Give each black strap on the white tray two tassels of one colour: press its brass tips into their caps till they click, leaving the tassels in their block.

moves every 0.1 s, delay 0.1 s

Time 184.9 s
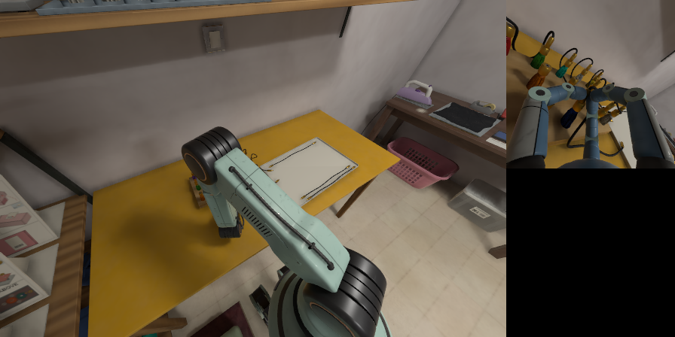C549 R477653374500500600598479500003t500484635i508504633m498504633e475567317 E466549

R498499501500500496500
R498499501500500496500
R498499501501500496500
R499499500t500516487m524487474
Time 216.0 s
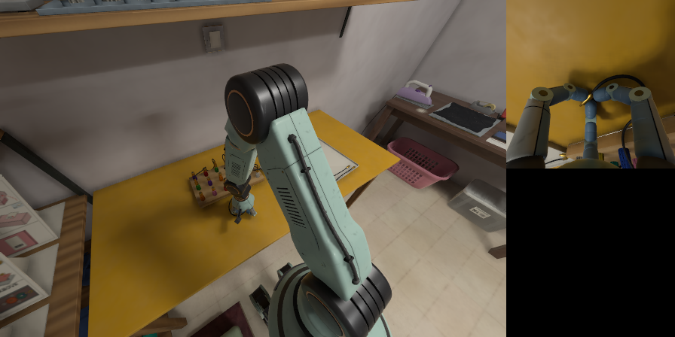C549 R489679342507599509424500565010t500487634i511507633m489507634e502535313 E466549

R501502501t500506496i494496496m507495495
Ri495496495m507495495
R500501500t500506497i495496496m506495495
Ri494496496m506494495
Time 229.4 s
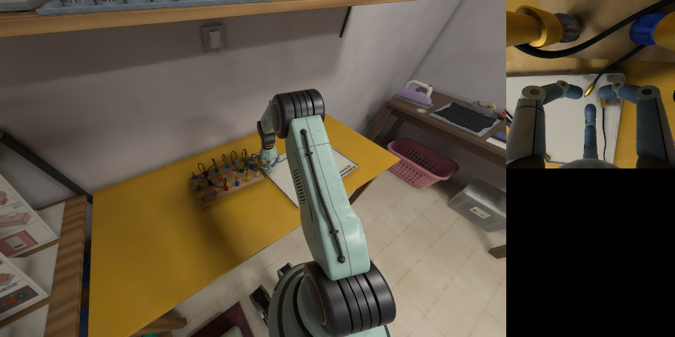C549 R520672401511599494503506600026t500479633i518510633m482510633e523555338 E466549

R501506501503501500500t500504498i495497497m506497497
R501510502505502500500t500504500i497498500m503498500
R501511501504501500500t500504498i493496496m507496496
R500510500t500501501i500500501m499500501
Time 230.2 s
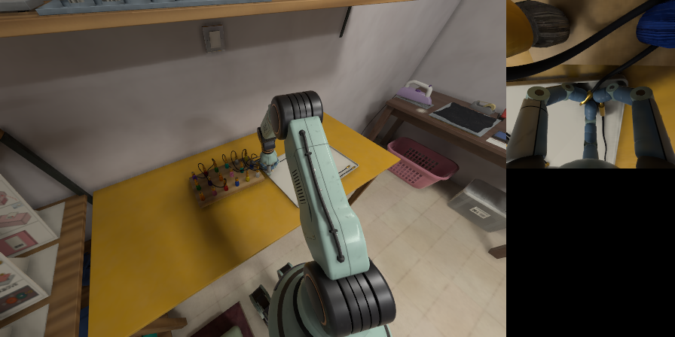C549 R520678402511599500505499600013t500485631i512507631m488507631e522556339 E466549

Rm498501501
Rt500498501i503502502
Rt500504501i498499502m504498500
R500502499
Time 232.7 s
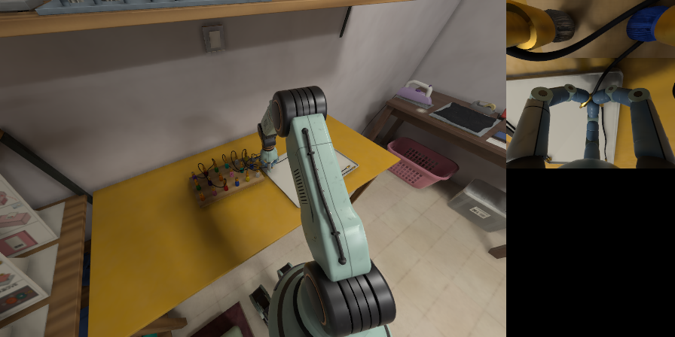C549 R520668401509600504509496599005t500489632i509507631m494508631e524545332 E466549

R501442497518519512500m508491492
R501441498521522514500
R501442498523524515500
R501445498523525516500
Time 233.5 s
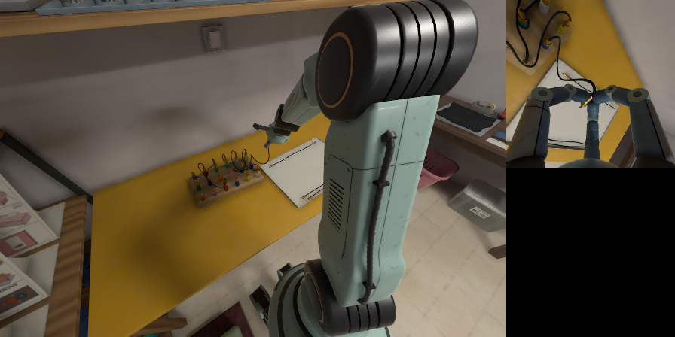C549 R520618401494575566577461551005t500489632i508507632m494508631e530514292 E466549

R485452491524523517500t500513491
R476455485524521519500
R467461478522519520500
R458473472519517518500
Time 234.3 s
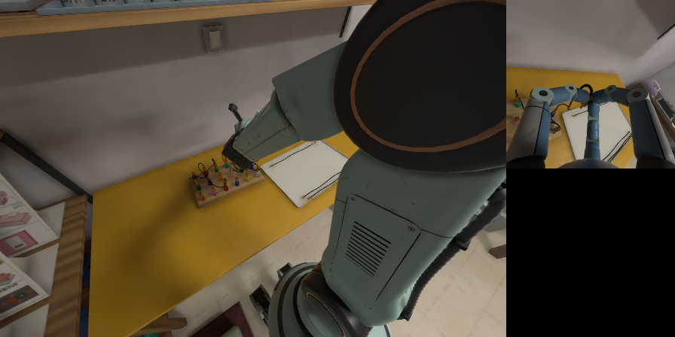C549 R496592384515530594599496485004t500489631i508507632m496508631e526511280 E466549

R467549482506518496500
R475558488506520493500
R482561492506520492500t500512493i487490489m509489489
R489558495506517492500t500510494i489491490m508490491
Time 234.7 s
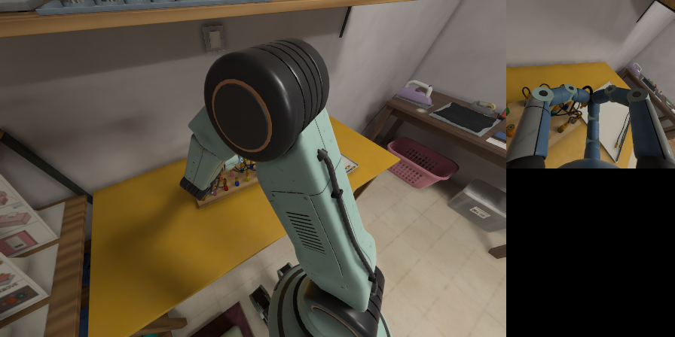C549 R483612375541520589591496458004t500489631i508507632m496508631e497526295 E466549

R494553497505513492500t500510495i490492492m507491492
R497543499503508495500i490492491
R499532499
R500519499
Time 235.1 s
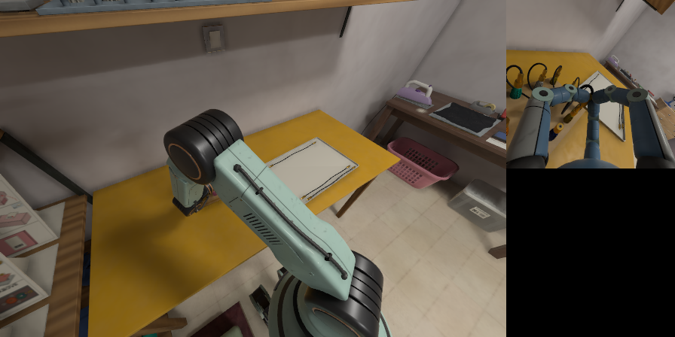C549 R480634373561509579580490440004t500489632i508507632m496508632e477551305 E466549

R500508500
hold
hold
hold
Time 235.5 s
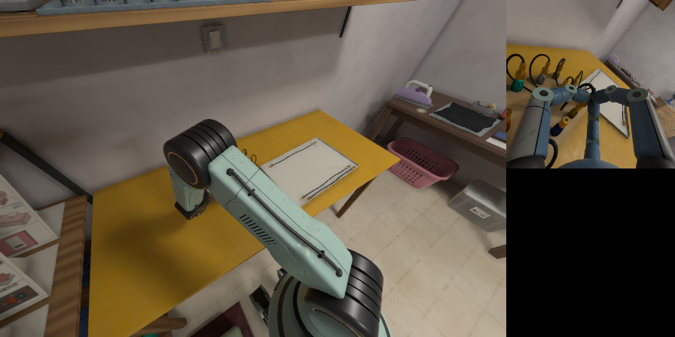C549 R480640373561509579579491440004t500489632i508507632m496508632e474556307 E466549

hold
hold
hold
hold
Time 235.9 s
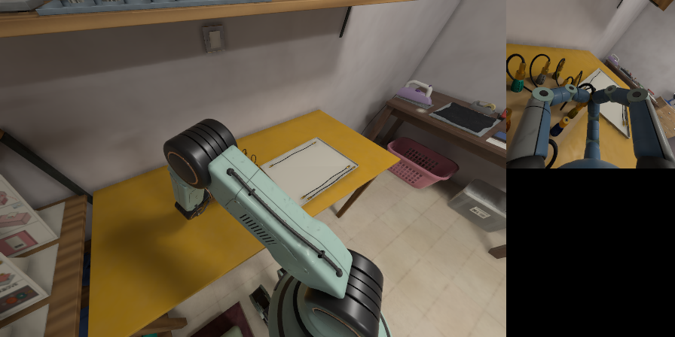C549 R480640373561509579580491440004t500489632i508507632m496508632e474555307 E466549

hold
hold
hold
R499506501503501499500
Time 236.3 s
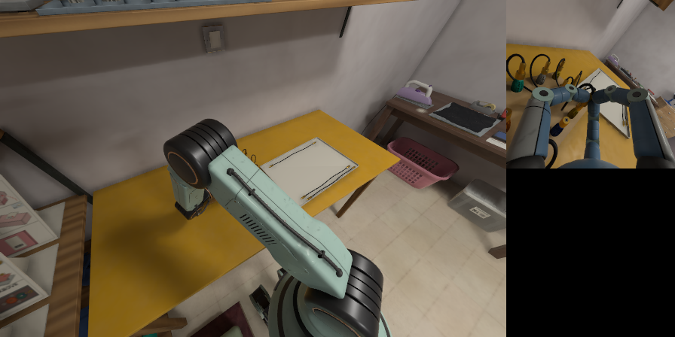C549 R480640373561509579580491440004t500489632i508507632m496508632e474555307 E466549

R499512501505501498500
R499518501
R500519500
R500516500
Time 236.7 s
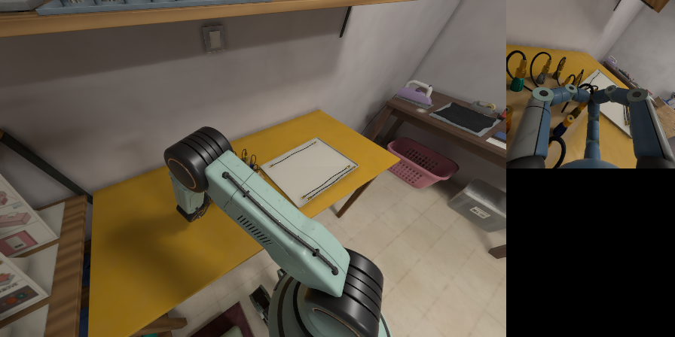C549 R479645373561504579579492439004t500489632i508507632m496508632e471564309 E466549

R500511500
R500506500
hold
hold
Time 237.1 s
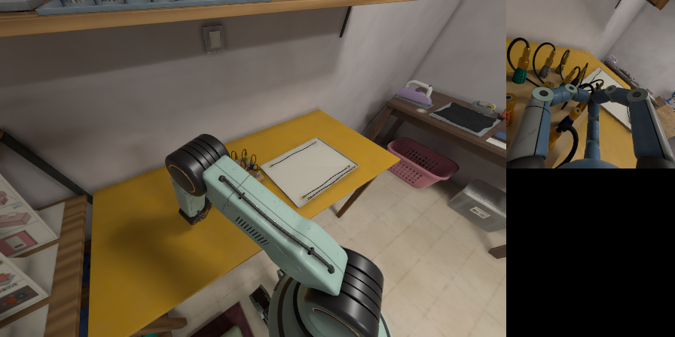C549 R479649373561504579579492439004t500489632i508507632m496508632e470566309 E466549

hold
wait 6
R500503500500500501500
R500505500
R501505500500500501500
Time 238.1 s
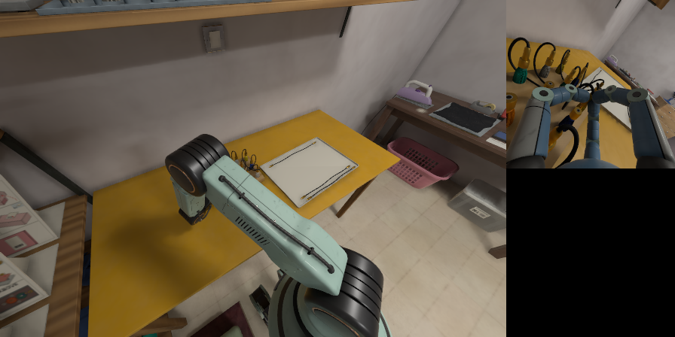C549 R479650373561505579579492439004t500489632i508507632m496508632e470567310 E466549

R502505501
R502505501500500501500
R500504500501500501500
R499503499501500501500t500511493i488491490m508490490
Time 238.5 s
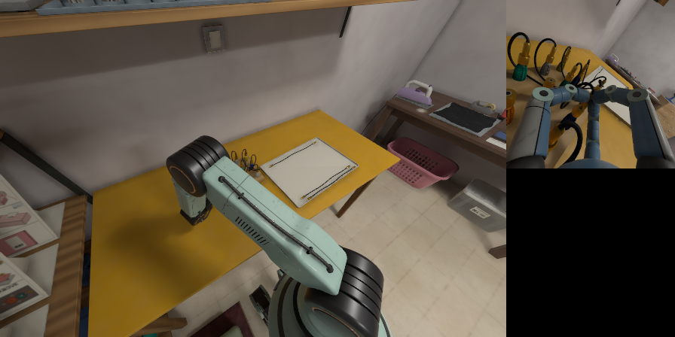C549 R480652374561505579579494439004t500489632i508507632m496508632e469568310 E466549

Rt500512492i487490488m510489489
Rt500513491i485489486m511488487
Rt500514491m512487486
R500501500t500515490i483488484m513487485
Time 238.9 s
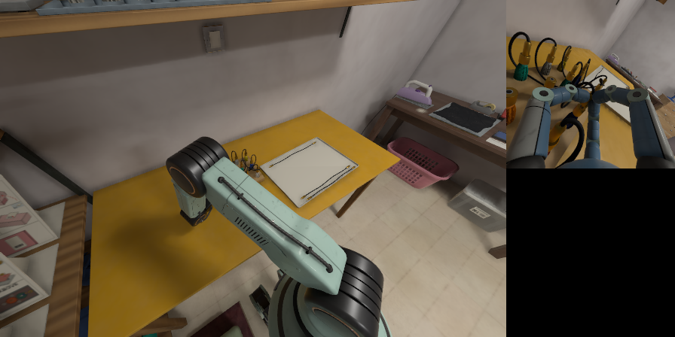C549 R480652373561505579579495439004t500490632i508507632m496508631e469568310 E466549

R500503500500500501500m514486484
R500506500501500502500t500515489i482487483
R500507500501500502500
R500507500500500502500
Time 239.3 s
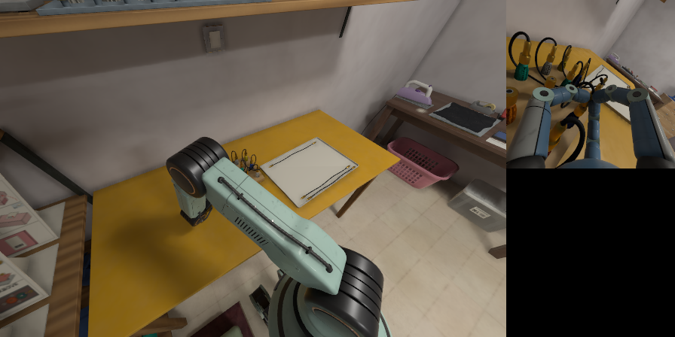C549 R479653373561505579579496439004t500490632i509507632m497508631e469569310 E466549

hold
hold
R500500500m513487484
R500499500t500510493i487491488m507490489
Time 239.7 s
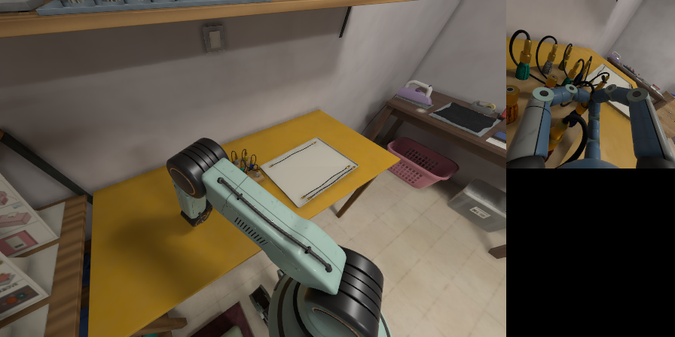C549 R479654373561506579579498439004t500490632i509507632m497508632e469569310 E466549

R500498500t500498498i500498496m495497497
Rt500490500i509503500m486502500
R499499500t500489501i511504501m486505501
Rt500491502i510505503m486504503
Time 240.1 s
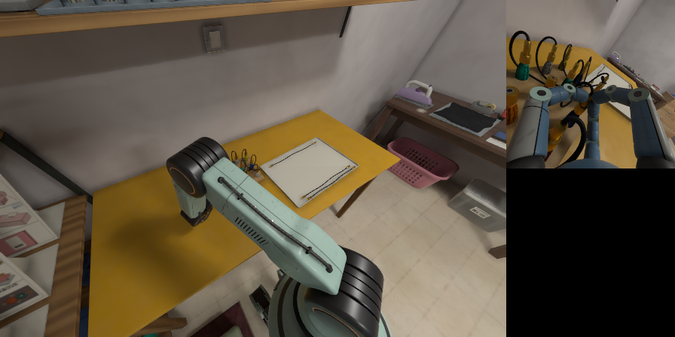C549 R480654373561506579579498439013t500484631i512507631m489508630e469569310 E466549

Rt500497501i505502501m494502502
Ri501501501m498499501
R500498500t500501500m501499500
R498488498
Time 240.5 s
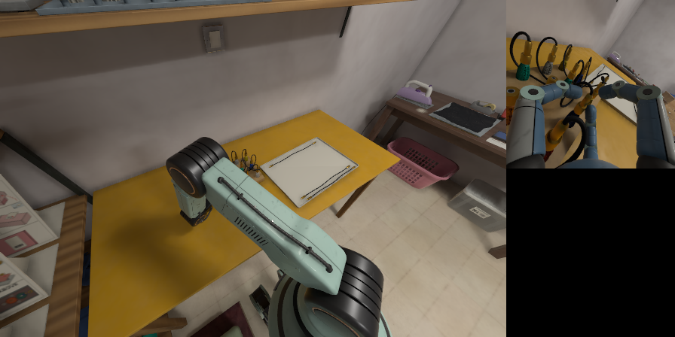C549 R479654373561506579579498439028t500478633i519510633m481511633e469569310 E466549

R496477495
R495465493
R496455494500500501500
R507452502499495510500
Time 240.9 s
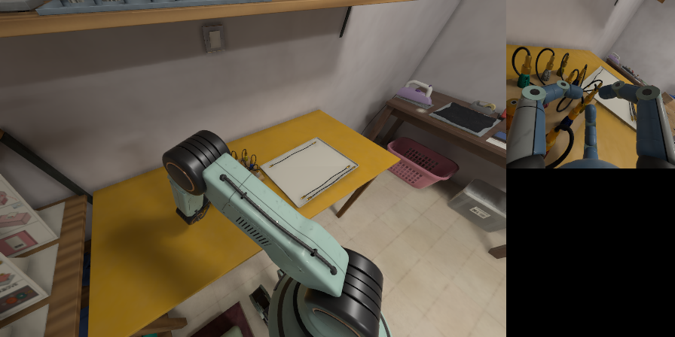C549 R478644371561507579579498439027t500479633i518511633m482511633e471561307 E466549

R520455513497490519500
R534469524494490527500
R541483531491491531500
R542491533490492533500
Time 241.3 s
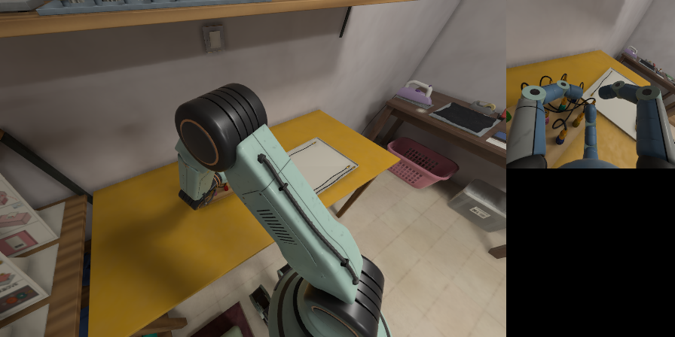C549 R488626379544529585584521449026t500479633i518511633m482511633e498529301 E466549

R540496531489494532500
R537501529487496530500
R534506528486497528500
R532512528484498525500
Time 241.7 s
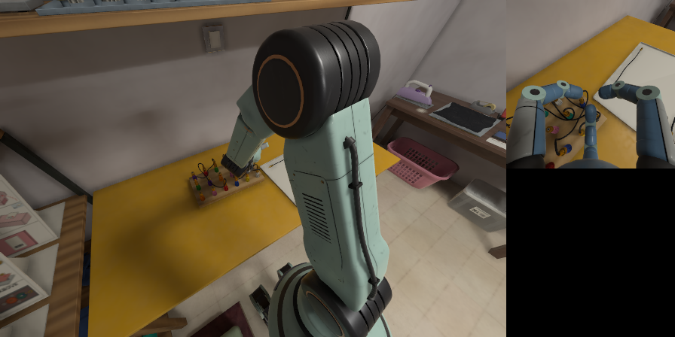C549 R504626392517557580571550450026t500479633i518511633m482511633e519519298 E466549

R529518527481498522500
R527528524476498519500
R525537521472497516500
R520547519468496512500
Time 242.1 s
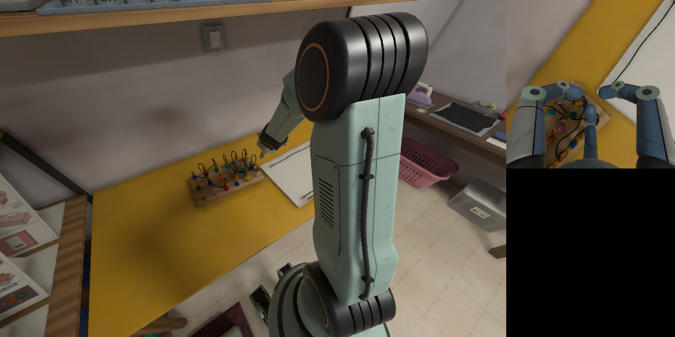C549 R516636403493581558556552435026t500479633i518511633m482511633e528524310 E466549

R518555515466496507500
R514558510468496502500
R508554506474496499500
R503544503484498499500
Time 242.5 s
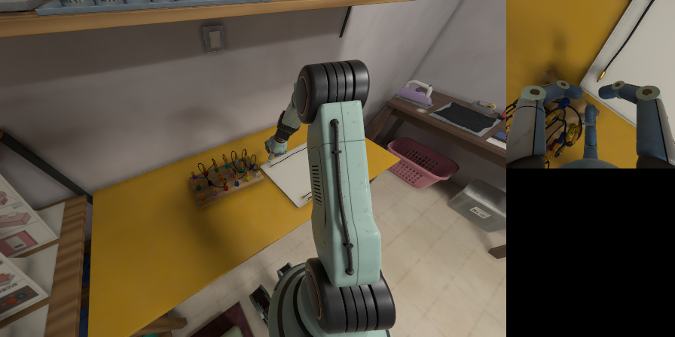C549 R522658407483597519556525421026t500479633i518511633m482511633e532540330 E466549

R501533501493499499500
R500517500
hold
hold
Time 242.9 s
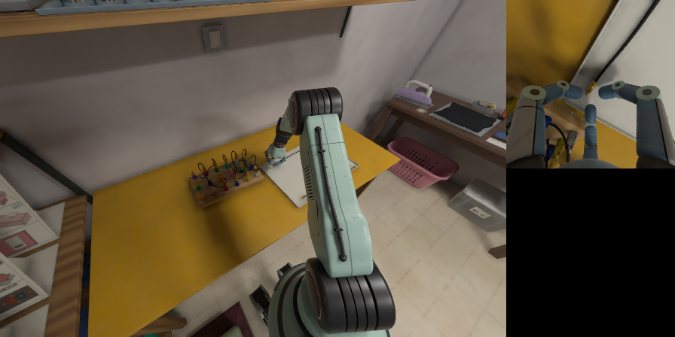C549 R524672408484599503558512419026t500479633i518511633m482511633e533554340 E466549

hold
R502504502500500501500t500505500i496497500m504498500
R504509503t500504498i494496497m505497497
R503511502t500504500i497498500m503498500
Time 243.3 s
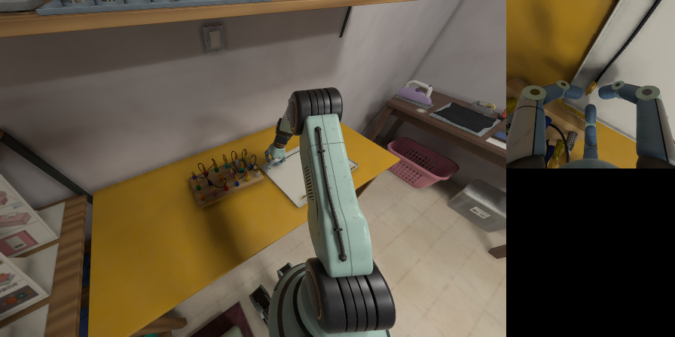C549 R524673408484599503558512419025t500480633i518510633m482510633e533555340 E466549

R501510501t500504497i493496495m506496496
R500507501t500501501i500500501m500500502
R500504500t500503498i494497497m505497497
R500503500t500499501i503502502m498501502
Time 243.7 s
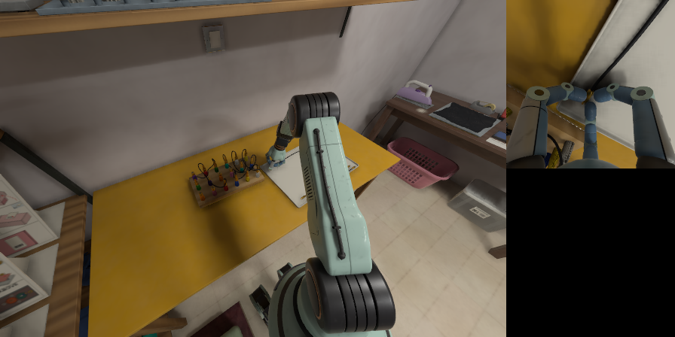C549 R525677409483599503558512419013t500485631i512507631m487507631e534558342 E466549

Rt500499501
Rt500498502i504502502m497502502
hold
Rt500500501i502501502m500500501
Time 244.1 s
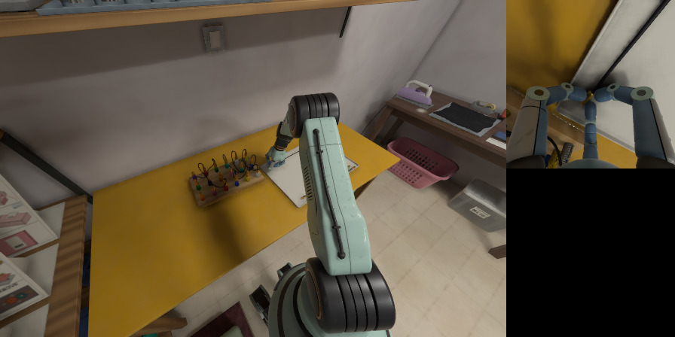C549 R525678409483599503558512419014t500484632i512507631m486508632e534558342 E466549

Rt500505501i498498502m504498501
R500502500t500505500m504497500
R500503500t500505500i497498501m505497500
Rt500503497i497498498m505497496
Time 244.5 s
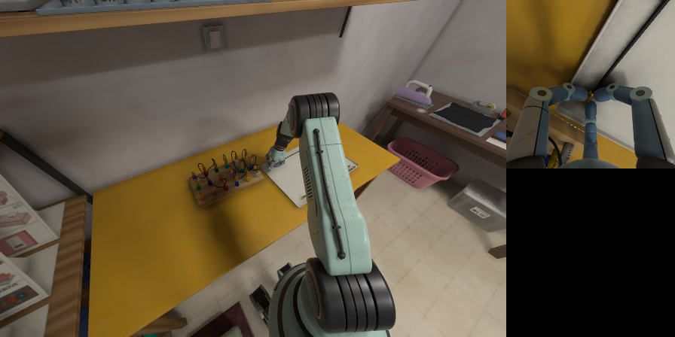C549 R525677409484599504558513419011t500487633i511507632m488507634e534558342 E466549

Rt500509494i490494493m511493491
Rt500514490i484491487m516490485
Ri484490487m516489486
Rm513489487
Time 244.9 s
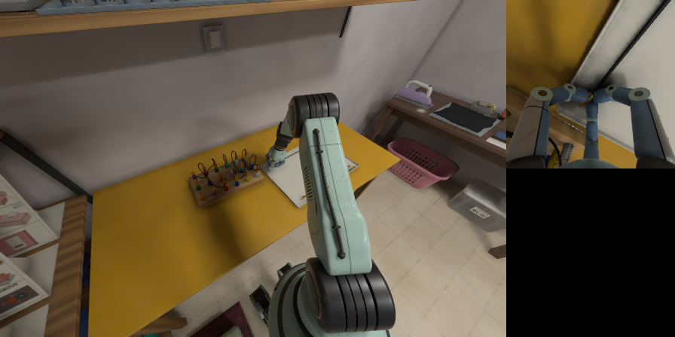C549 R525678409483599504558513419006t500488632i509507631m493507631e534558342 E466549

R500503499
hold
hold
R499490500
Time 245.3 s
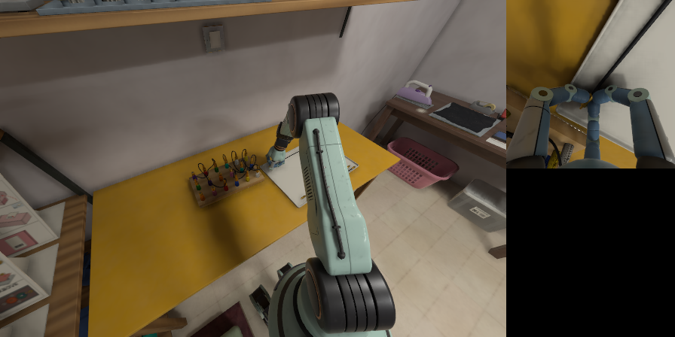C549 R525678409483599504558513419005t500489631i508507631m496508631e534558342 E466549

R499479499
R497468497502499500500t500511493i487491489m509489490
R495462496503499500500t500509495i490492492m506491493
R492453494504499501500
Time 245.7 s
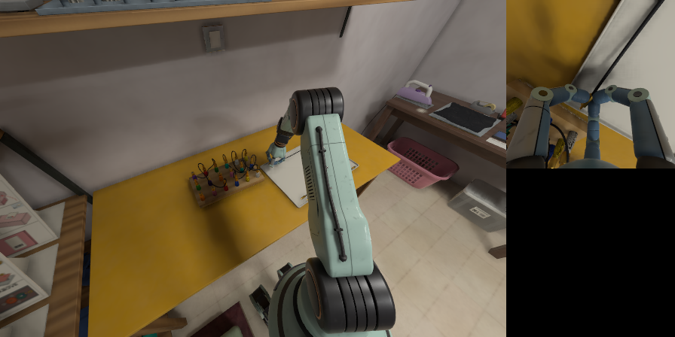C549 R524669408483599505558514420005t500489631i508507631m496508631e533552338 E466549

R489448490505498501500
R486451480504497500500t500510494i489492491m507490491
R483457469501497500500t500511493i488491489m509489490
R482467458499496501500t500512492i486490487m511488488
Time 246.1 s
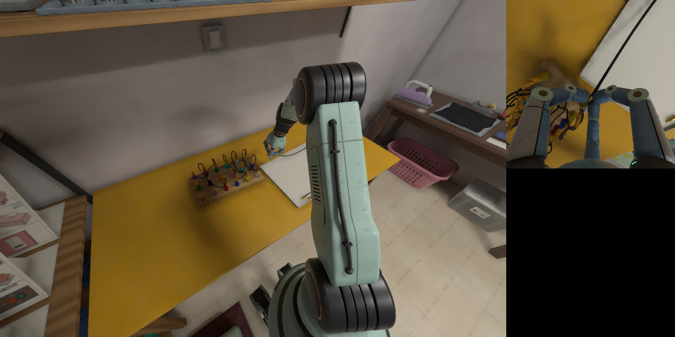C549 R518646401483598512561520423005t500489631i508507631m496508631e531532322 E466549

R482477450497495501500t500513492
R483483447496495500500i485489487
R483485445496495500500
R484488444496494500500
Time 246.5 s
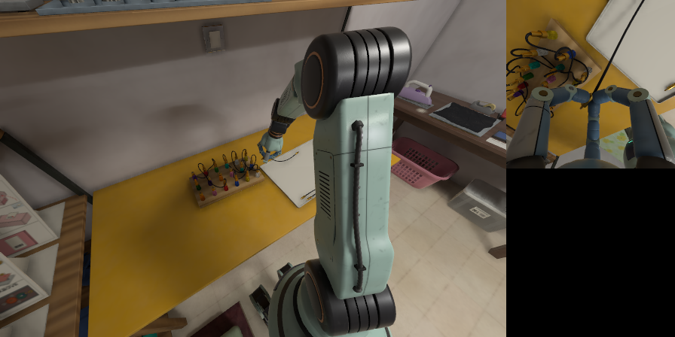C549 R510636379481598508566518427004t500490631i508507632m496508631e529520304 E466549

R484491443497494500500
R484492443498493501500
R484493443498492501500
R485494443499491501500
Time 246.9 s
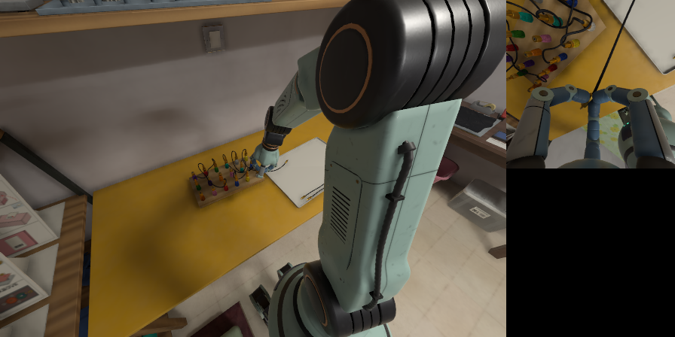C549 R503631355480598504572517433004t500490631i508507632m496508631e529512286 E466549

R485494442501490502500
R484495442503488502500
R480496445504486503500
R468496460506484505500
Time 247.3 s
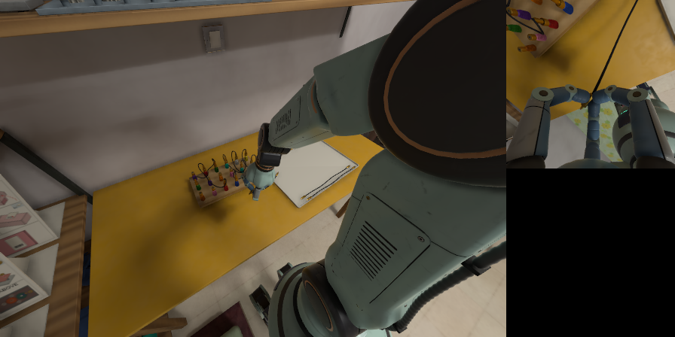C549 R497629332478598504581520444004t500490631i508507632m496508631e533509271 E466549

R454496476508482507500
R447496482509481507500
R446497482509482508500
R451497481509484508500
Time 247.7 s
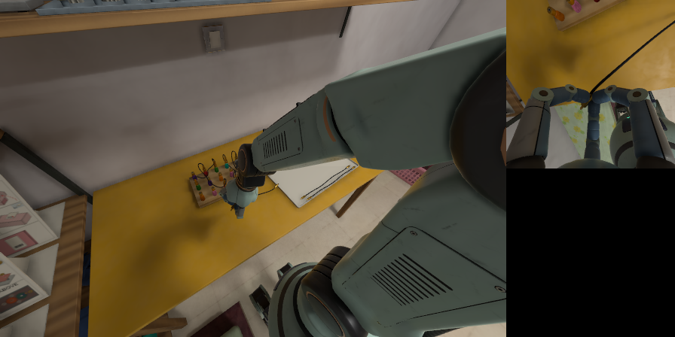C549 R479627319469595509590532470004t500490631i508507632m496508631e538508265 E466549

R457497483509486508500
R462497492510490508500
R467498506513494508500
R471500526519499508500
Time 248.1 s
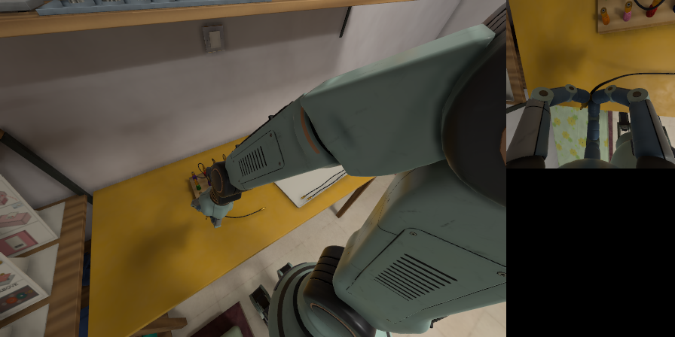C549 R458626314456588517589545496004t500490631i508507632m496508631e534508270 E466549

R476502543525504508500
R481502550529506506500
R487504550532506502500
R494505544535506497500
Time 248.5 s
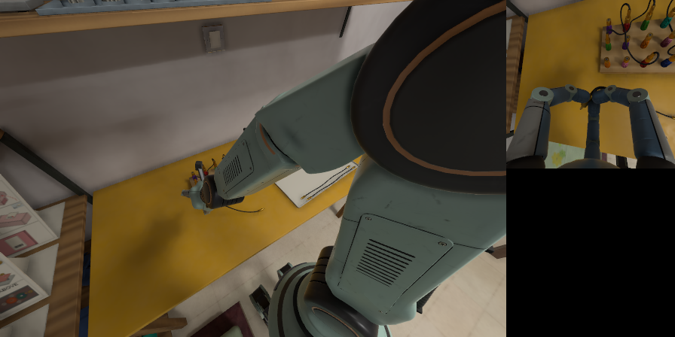C549 R449627333451572550585551510004t500490631i508507632m496508631e521512278 E466549

R500506535536506493500
R506507525536506489500
R511509519536506485500
R513511514535506482500
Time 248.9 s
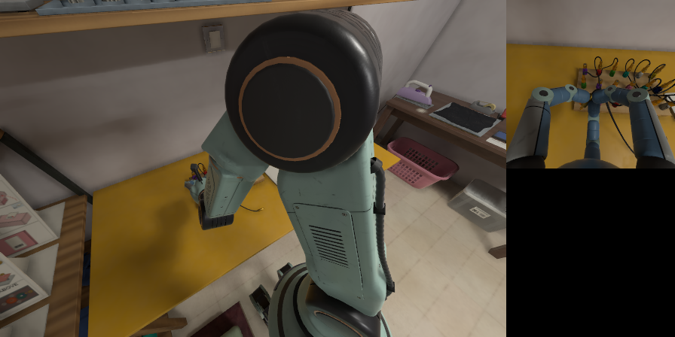C549 R451628348464542583592530525004t500490631i508507632m496508631e499522287 E466549

R511513513533507482500
R503516520530508485500
R494519525523508490500
R494522521514506495500
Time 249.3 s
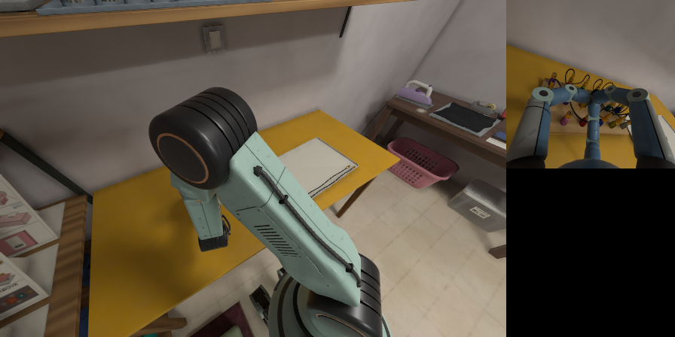C549 R454632354478512597597499522004t500490631i508507632m496508631e481539294 E466549

R496521513
R499513506t500512493i487490488m510489489
Rt500509495i490492491m507490492
hold
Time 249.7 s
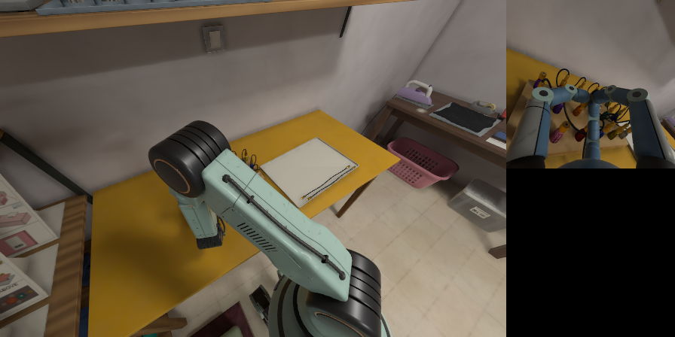C549 R453639361484501599598492516004t500490631i508507632m496508631e472553300 E466549

hold
hold
hold
hold
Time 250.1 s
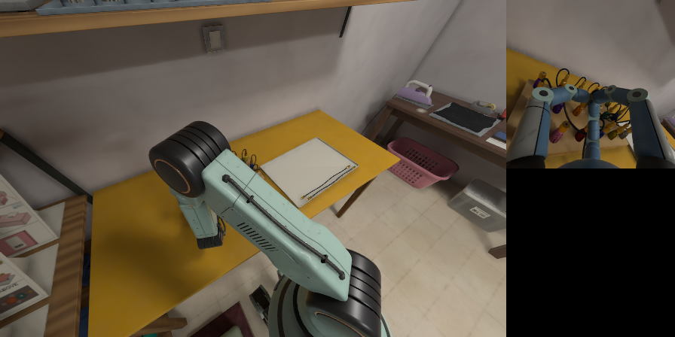C549 R453639361484501599598492516004t500489632i508507632m496508631e472553301 E466549

hold
hold
hold
hold
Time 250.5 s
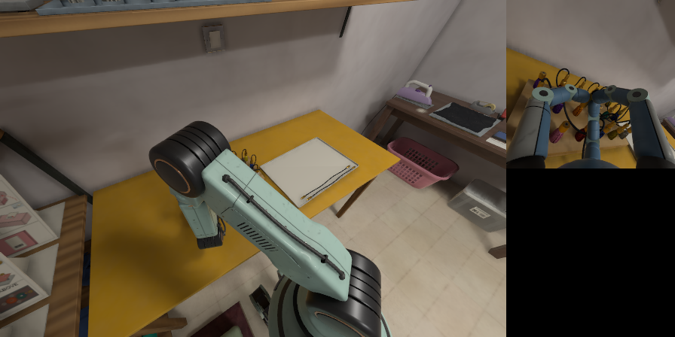C549 R453639361484501599598492516004t500489632i508507632m496508631e472553301 E466549

hold
R499505499501500501500
R499511498502499501500
R499517498
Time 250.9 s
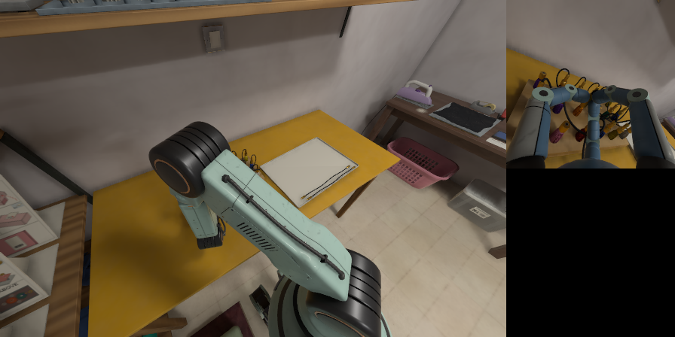C549 R452641361483500599598493517004t500489632i508507632m496508631e470556301 E466549

R500519500
R500516500
R500511500
R500506500
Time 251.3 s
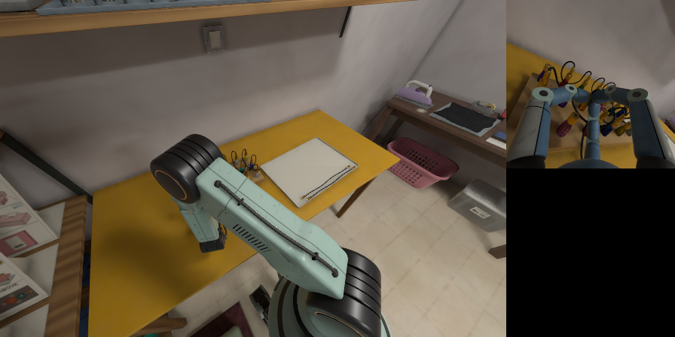C549 R452647360483499599598492517004t500489632i508507632m496508631e468562302 E466549

hold
hold
hold
hold
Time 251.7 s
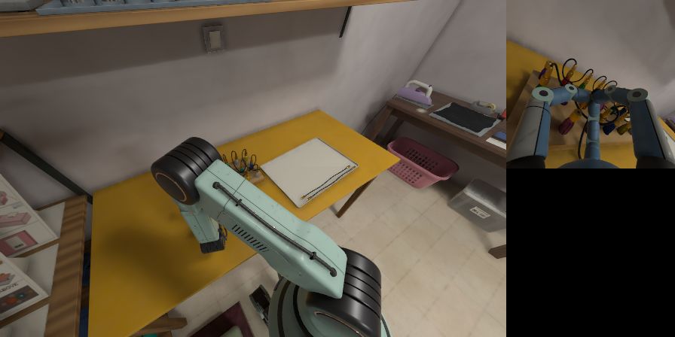C549 R452649360483499598598492517004t500489632i508507632m496508631e467563303 E466549

hold
R501503500
R501505499501501500500
R501506500
R501506502500500500500
R501505502499500501500
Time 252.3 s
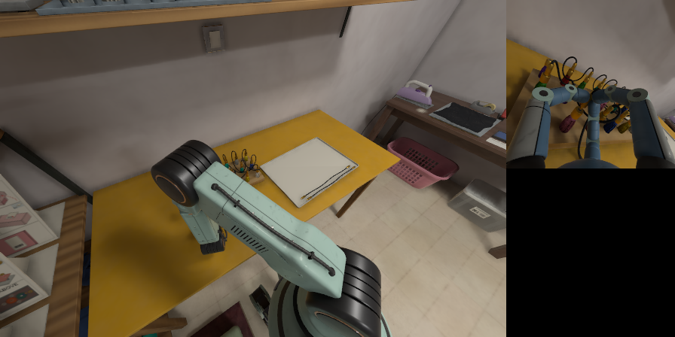C549 R453651360484498599598492516004t500489632i508507632m496508631e466566304 E466549

R500504500499500502500
Rt500510494i489491490m508490491
Rt500512493i487490488m509489489
Rt500513492i486490487m511488488
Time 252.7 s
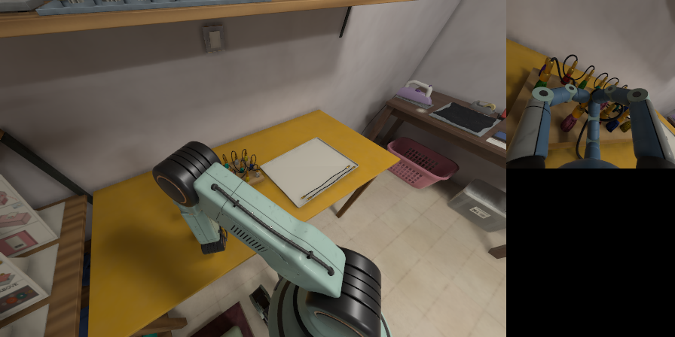C549 R453652361484498599598494516004t500490632i508507632m496508631e466566304 E466549

Rt500513491i485489486m512487487
R500502500t500514490i484488484m513487485
R500504499500500501500t500515490i483488484m513486485
R500506499499500502500i483488483m513486484
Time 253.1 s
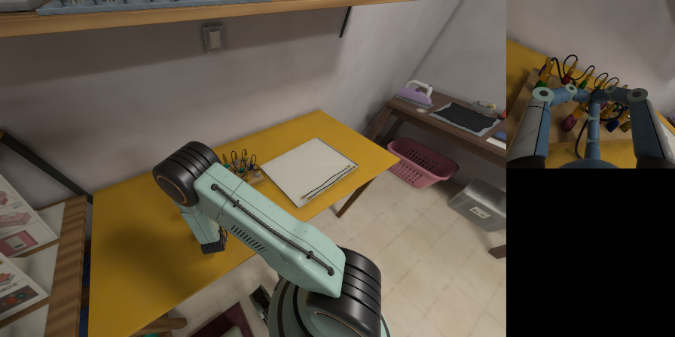C549 R453652361484498599598494516004t500490632i508507632m496508631e466566304 E466549

R500507499m513486484
R500507500499500501500
hold
hold
